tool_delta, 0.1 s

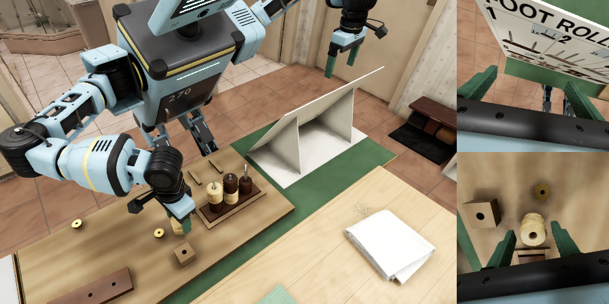R -145 638 390, -1 100 1, -71 -1 71, 58. L 350 450 832, 0 100 0, -77 0 -64, 110. Base. Camera 702, -2 71 71, 100 2 0

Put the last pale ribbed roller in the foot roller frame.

R500500503500500500500 B500500500
